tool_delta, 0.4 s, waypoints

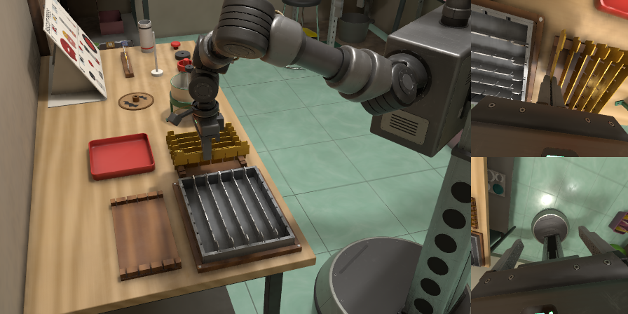R 338 493 1451, 0 100 0, 68 0 73, 110. L -73 761 1080, 0 100 0, -28 0 96, 1. Camera 826, 0 58 81, 100 0 0

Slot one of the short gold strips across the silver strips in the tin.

R499500500500500500500 L500354480500498500499
